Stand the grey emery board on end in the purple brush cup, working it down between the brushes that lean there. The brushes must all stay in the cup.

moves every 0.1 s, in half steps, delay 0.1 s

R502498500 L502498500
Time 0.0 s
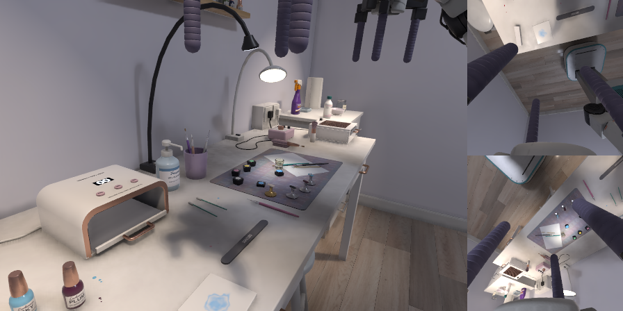C518 R587495424500600500446500416116e670458470 L507497327500600500554500584116e602448349

R488510492
R466528482500502500500
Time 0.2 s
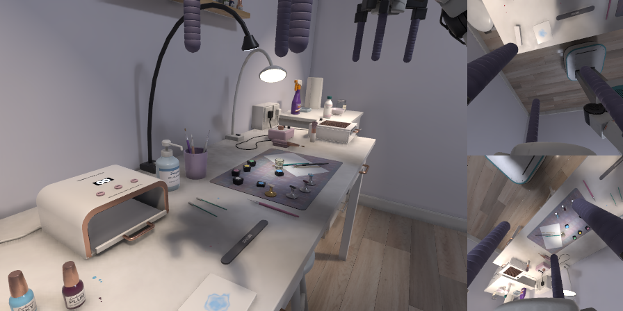C518 R586496424500600500446500416116e669458470 L507496327500600500554500584116e602448349

R446544471500508500500
R435552463500514500500
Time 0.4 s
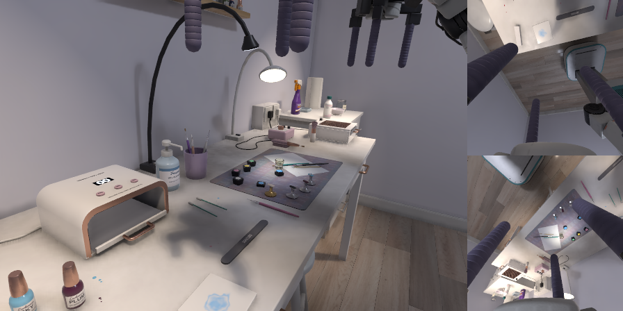C518 R580501421501600500444500417116e663460469 L507496327500600500554500584116e602448349

R430556462500522502500
R430558462500530502494 L504498497
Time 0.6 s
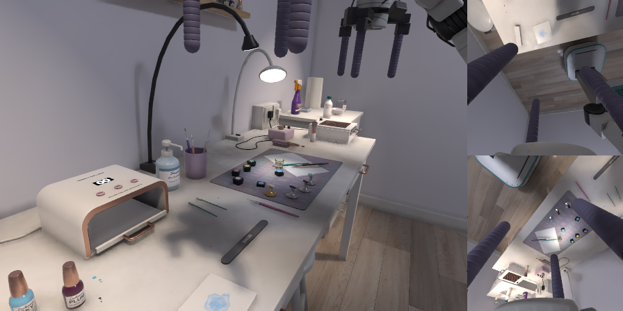C518 R570509416501600500435501424116e655461466 L507497327500600500554500584116e602448349

R437554464500534502500
R441552468498534502489
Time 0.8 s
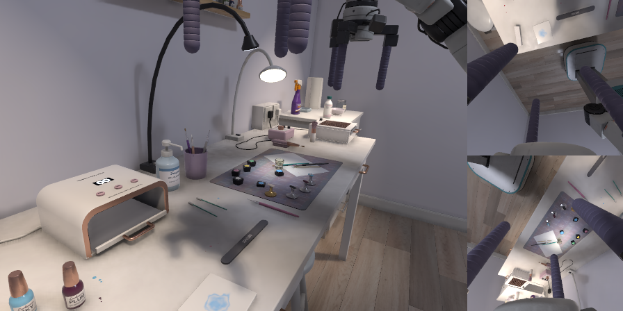C518 R565514413501600500428501431116e647463463 L507497327500600500554500584116e602448349

R444548469498534502500
R446548471500536502495
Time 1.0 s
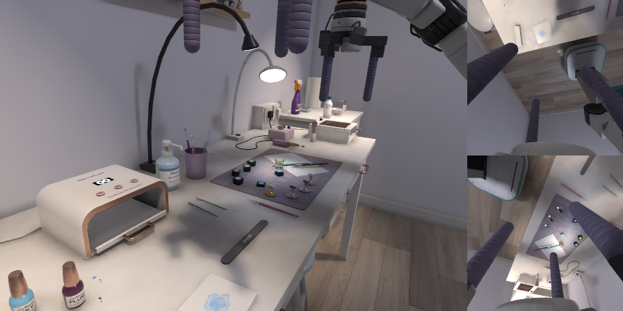C518 R556521408501600500417501444101e641466461 L507497327500600500554500584116e602448349

R448546473500536502500
R450546472500536502496
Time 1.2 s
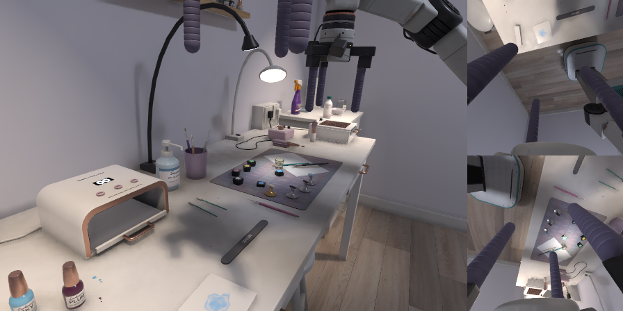C518 R550526405501600500410501456096e635468458 L507497327500600500554500584116e602448349

R453544474500536502500
R453544476498534502495
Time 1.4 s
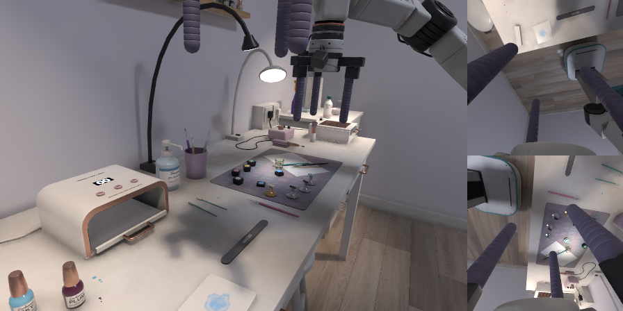C518 R546530403501600500406501466096e629471454 L507497327500600500554500584116e602448349

R455544477498534502500
R460542479500536502496
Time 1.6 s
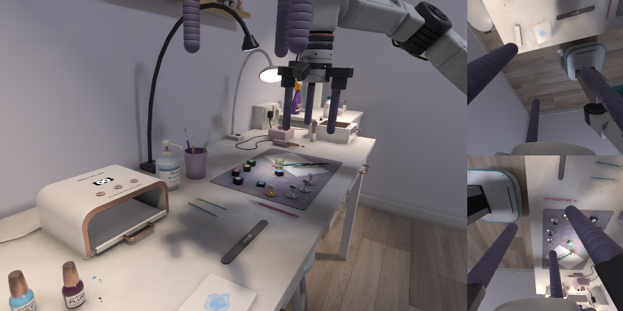C518 R541535400501600500402501478091e625474451 L507497327500600500554500584116e602448349

R462540478500536502500
R462540480500534502496
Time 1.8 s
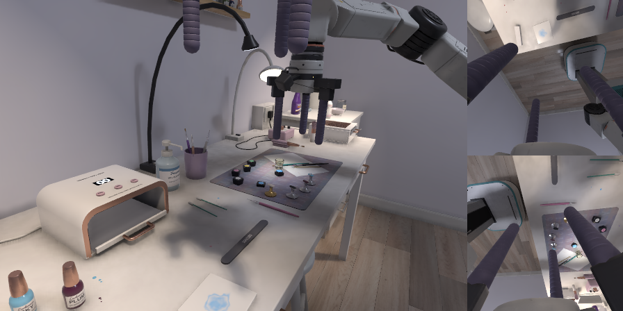C518 R535541397501600500400501496083e621477448 L507497327500600500554500584116e602448349

R464540482500534502500
R466538482500534502497
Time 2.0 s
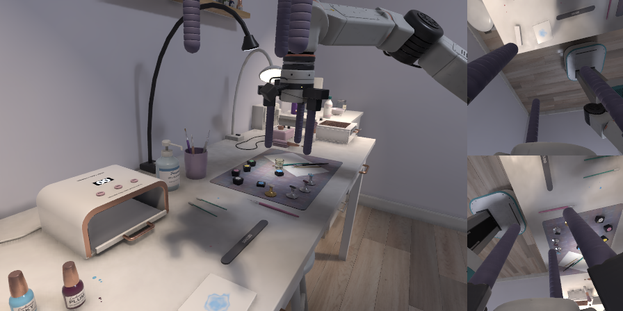C518 R531546395501600500400501509080e617480445 L507497327500600500554500584116e602448349

R469538483500534502500
R471538485498534502500
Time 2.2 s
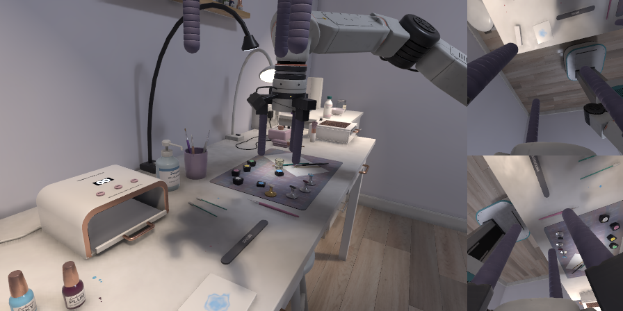C518 R527551393500600500403500523080e613483442 L507497327500600500554500584116e602448349

R473536484498536502500
R473534486500536502500
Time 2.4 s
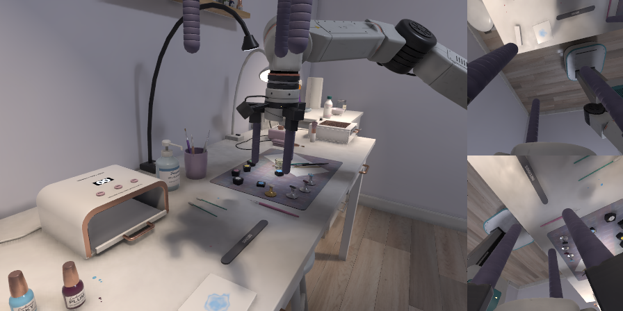C518 R524555391500600500407500536080e611486440 L507497327500600500554500584116e602448349

R475534486500534500500
R479534487500534500500
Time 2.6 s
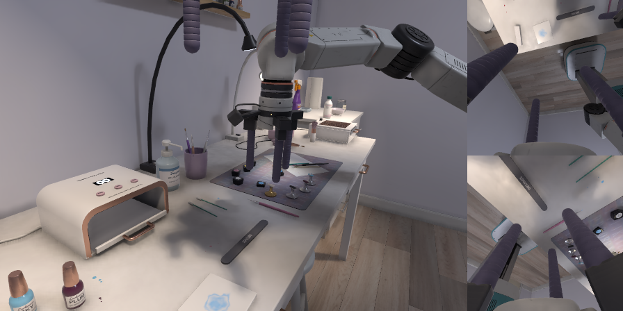C518 R521559390501600500412501548080e608489437 L507497327500600500554500584116e602448349

R480532489500534502500e483522475
R482530489500534502500
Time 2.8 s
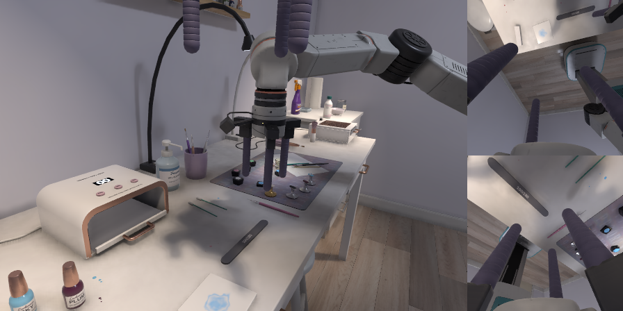C518 R518563389500600500420500560080e606492434 L507497327500600500554500584116e602448349

R484528491500534502500
R486530492500536502500
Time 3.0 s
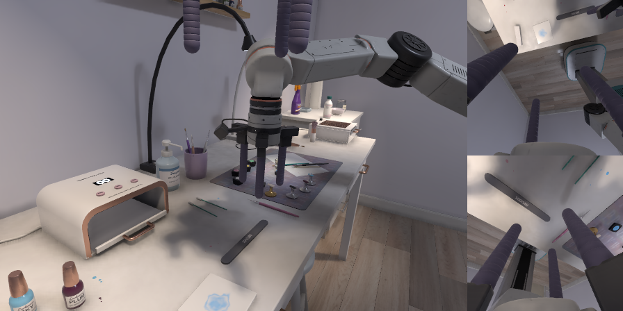C518 R516566388500600500429500570080e605494432 L507497327500600500554500584116e602448349

R486530492500536500500
R489530494500534500500
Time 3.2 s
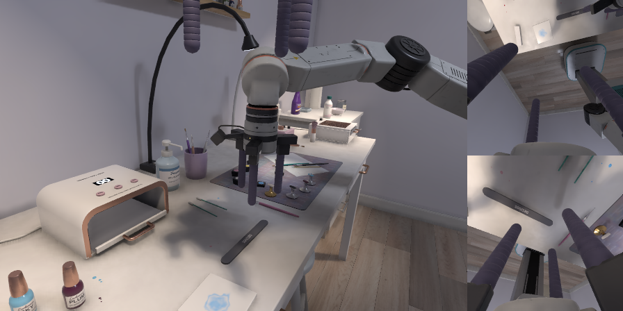C518 R515569387500600500437500577080e603497430 L507497327500600500554500584116e602448349

R491532494500530502500
R491534495500526502500
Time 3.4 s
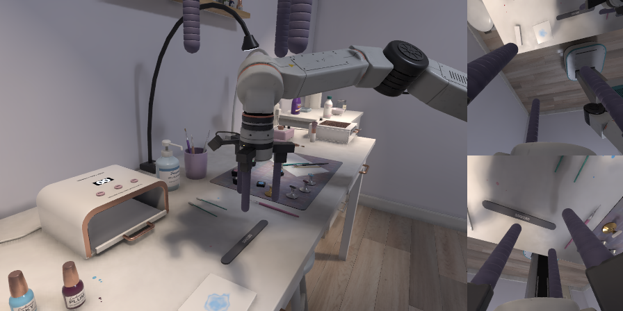C518 R513573386500600500447500585080e602499428 L507497327500600500554500584116e602448349

R495532497500518500500
R498530498500508500500
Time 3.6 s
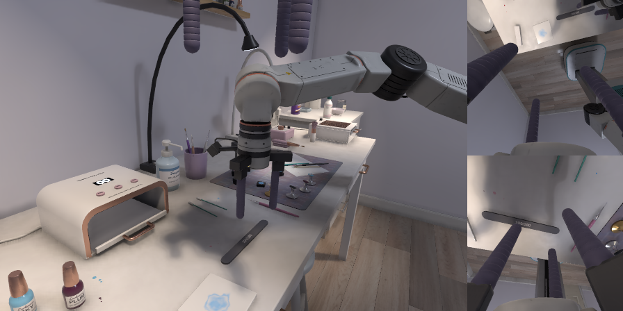C518 R512578386501600500454500589080e601502427 L507497327500600500554500584116e602448349

R500520500
hold
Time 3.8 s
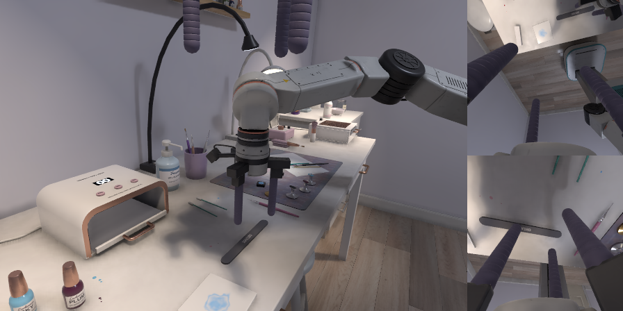C518 R512580386501600500454500589080e600504427 L507497327500600500554500584116e602448349

R504498501498500502500
hold
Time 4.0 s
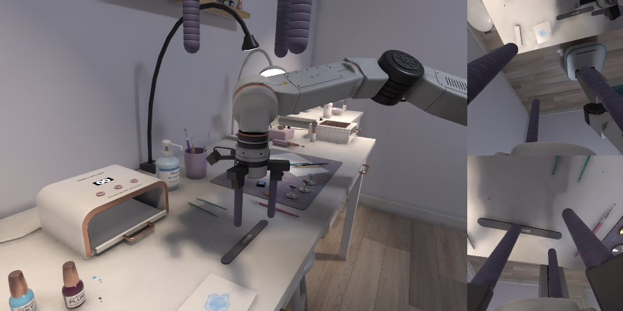C518 R512580386500600500454500589080e600503428 L507497327500600500554500584116e602448349

hold
hold
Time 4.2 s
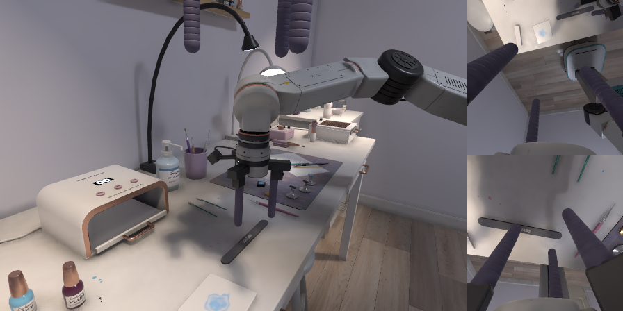C518 R512580386500600500454500589080e601503429 L507497327500600500554500584116e602448349

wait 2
R504494501
hold
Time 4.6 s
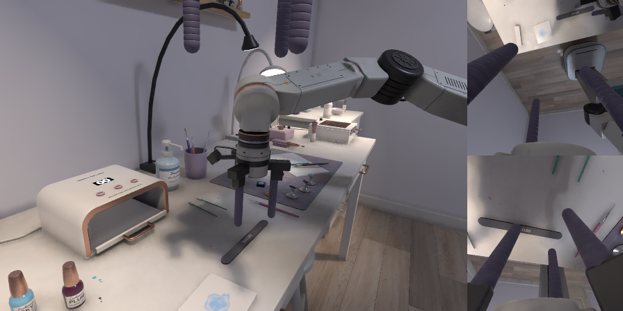C518 R512579386500600500454500589080e601503429 L507497327500600500554500584116e602448349

R504496499
hold
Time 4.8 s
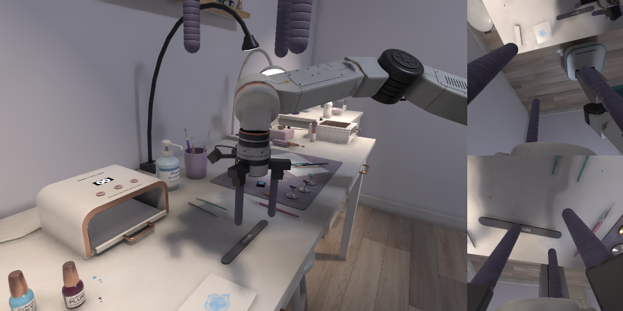C518 R512579386500600500454500589080e601503429 L507497327500600500554500584116e602448349

hold
R504512499
R504526497
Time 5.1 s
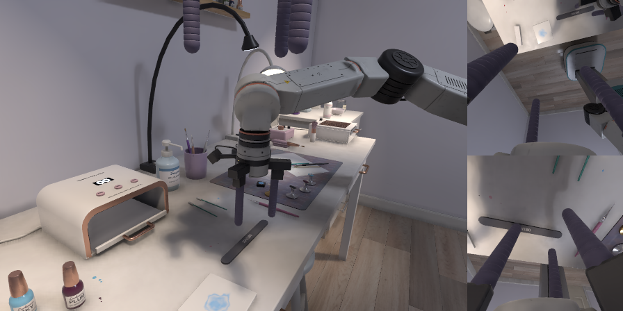C518 R512580385500600500454500589080e600504429 L507497327500600500554500584116e602448349

R504530499
R504526499
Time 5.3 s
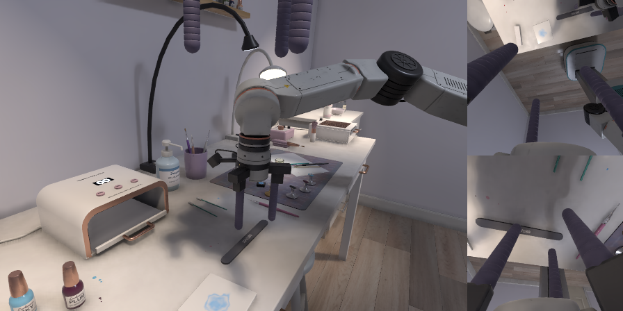C518 R513584385500600500454500589080e600505429 L507497327500600500554500584116e602448349

R502518500
R502512500500498500500
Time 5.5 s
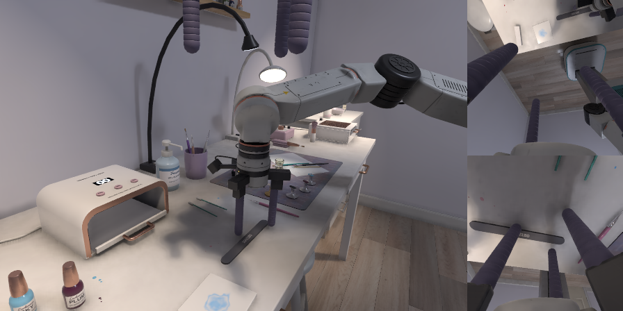C518 R513586385500600500454500589080e600507429 L507497327500600500554500584116e602448349

R502506500500492500500
R500506498500484500500
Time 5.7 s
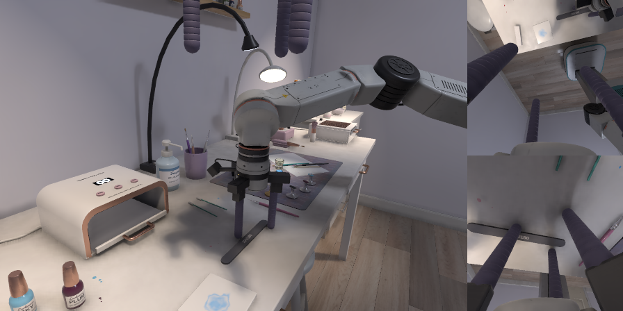C518 R513587385500600500453500588079e599507429 L507496327500600500554500584116e602448349

R503506493500476500500
R506506489500468500500
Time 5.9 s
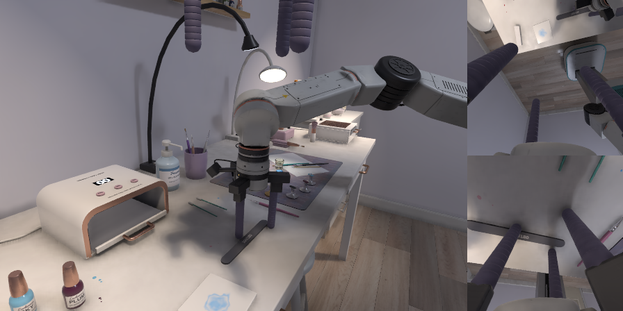C518 R512587385500600500445500583079e599507428 L507497327500600500554500584116e602448349

R513506483500464500500
R519506480500464500500
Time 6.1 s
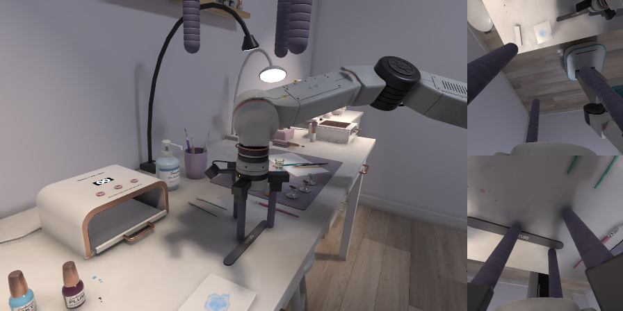C518 R513587383500600500434500576079e599507428 L507497327500600500554500584116e602448349

R521506480500464500500
R521506480500464500500
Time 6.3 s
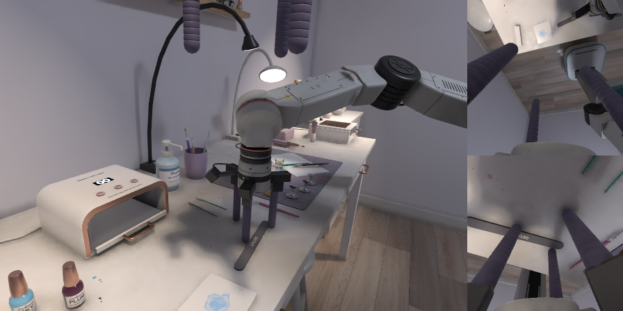C518 R514587381500600500425500566079e600506428 L507497327500600500554500584116e602448349

R523506482500464500500
R525506483500464500500
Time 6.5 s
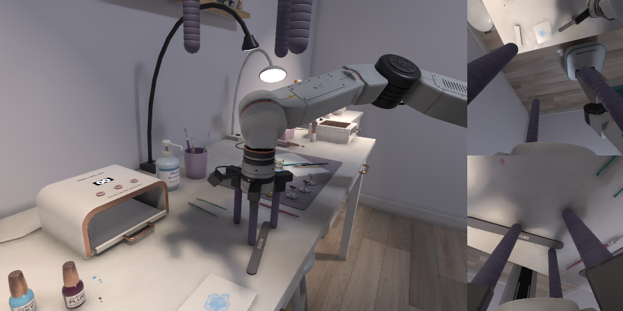C518 R516587380499600500417499555079e600505429 L507497327500600500554500584116e602448349

R527506483500464498500
R526506485500464498500
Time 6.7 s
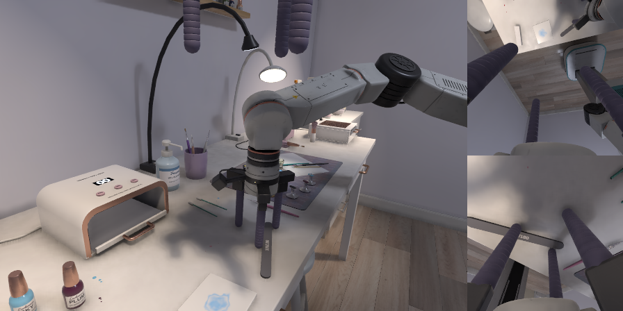C518 R518587378500600500410499544079e600505430 L507497327500600500554500584116e602448349

R529506489500464500500
R529506491500464500500
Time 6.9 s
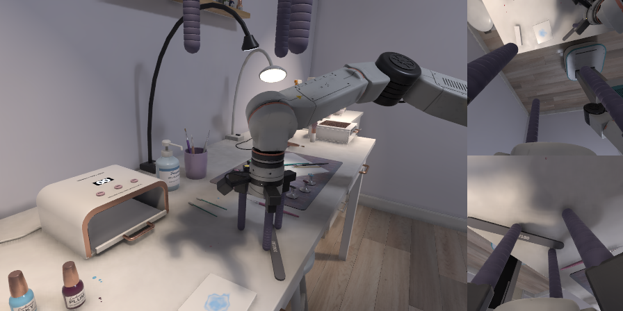C518 R520587377499600500406499535079e601504431 L507497327500600500554500584116e602448349

R529506491500464498500e503494508
R527506493500464498500e503494506
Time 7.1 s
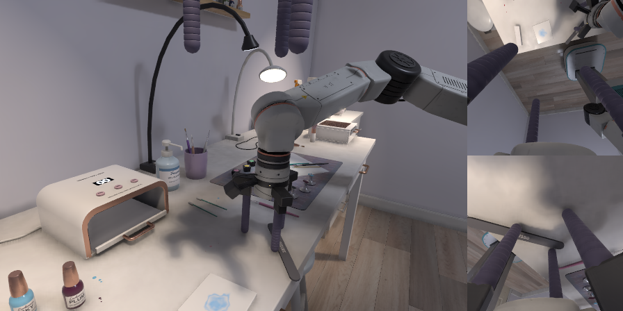C518 R522587376499600500402499521079e601502432 L507497327500600500554500584116e602448349

R528506495500466500500
R528506497500468500500
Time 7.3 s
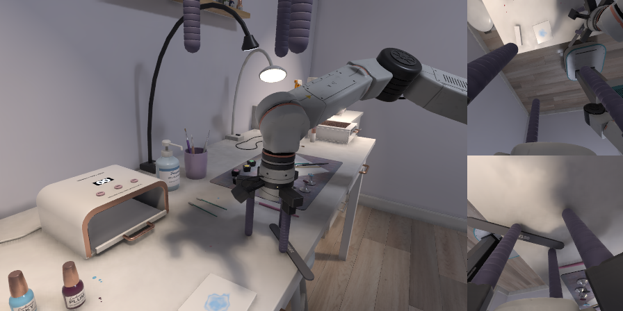C518 R525587375499600500400499505079e602501433 L507497327500600500554500584116e602448349

R526506499500472498500
R520506500500480500500
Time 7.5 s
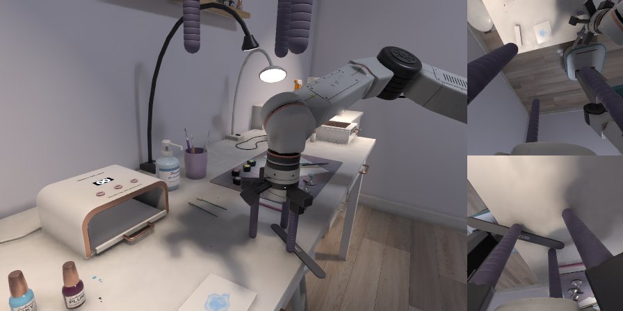C518 R527587375500600500400500497079e603501435 L507497327500600500554500584116e602448349

R512506500500490500500
hold
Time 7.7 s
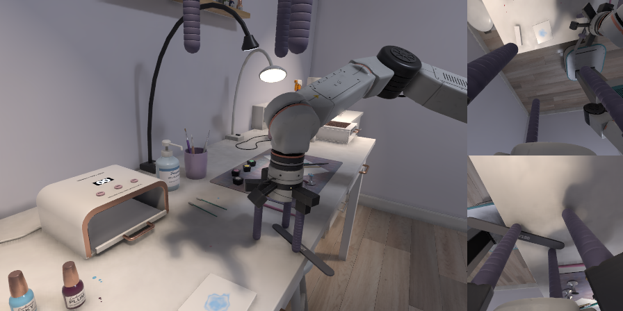C518 R528587375499600500400499491079e603500436 L507497327500600500554500584116e602448349

hold
R506490501
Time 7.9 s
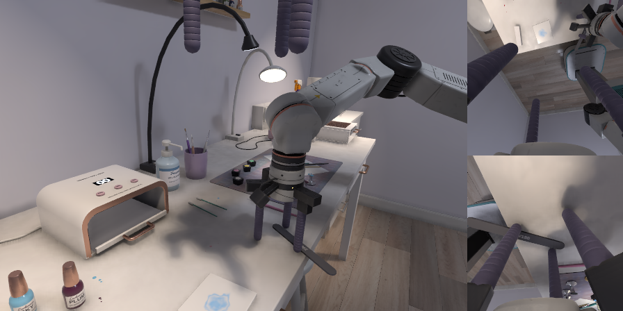C518 R528587375499600500400499490079e603500435 L507497327500600500554500584116e602448349

R510478498500498500489
R516476489500490500500
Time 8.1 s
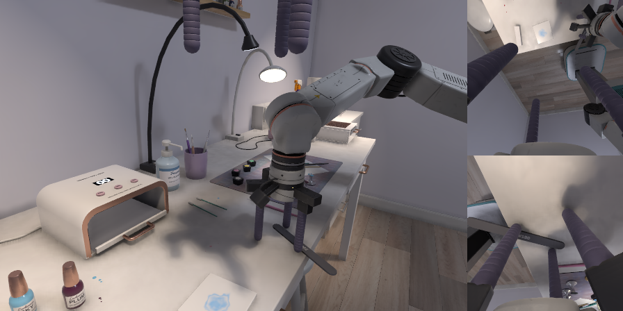C518 R529585375500600500401500490080e603499436 L507497327500600500554500584116e602448349

R528484477500482500469
R535490467500474500500
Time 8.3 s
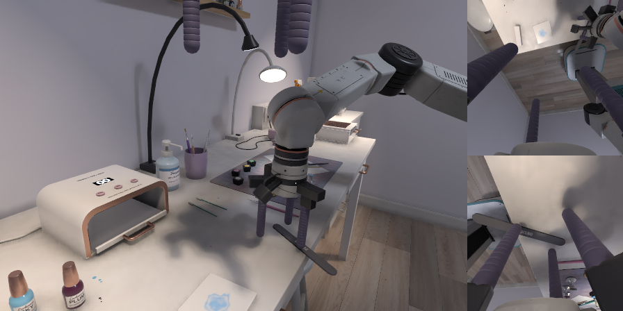C518 R532583372500600500401500483050e604498436 L507497327500600500554500584116e602448349

R536492465500468500490
R538494465500466500500
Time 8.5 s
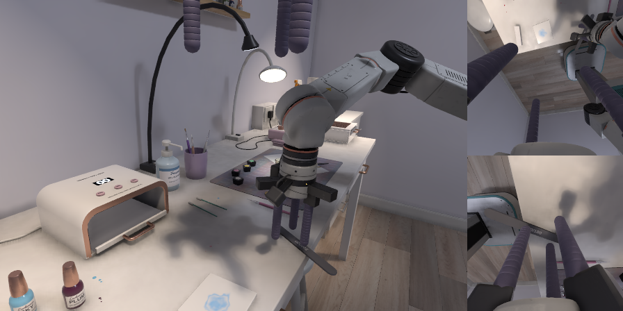C518 R535583369500600500403500474043e604496435 L507497327500600500554500584116e602448349

R540496464500468500500
R540498464500474500500
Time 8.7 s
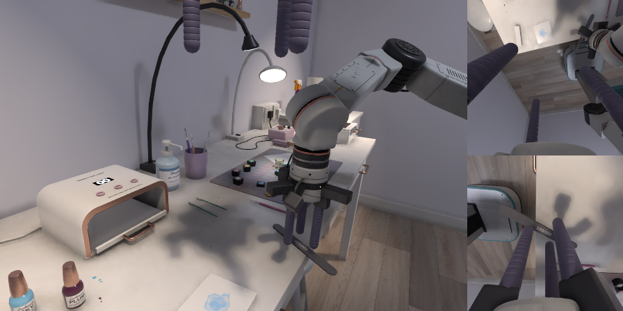C518 R539582365500600500408500462040e605495435 L507497327500600500554500584116e602448349

R538504465500482500500
R530510472500490500500
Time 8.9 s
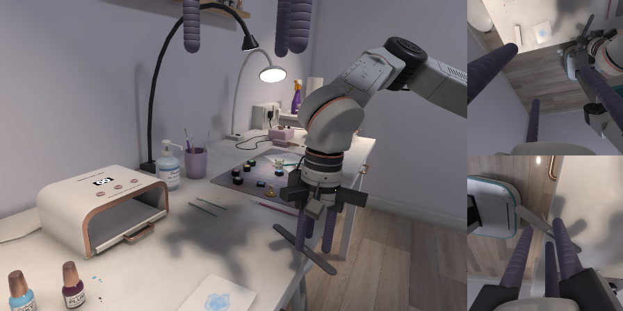C518 R543582361500600500412500453040e605495434 L507497327500600500554500584116e602448349

R521516482
R513522492
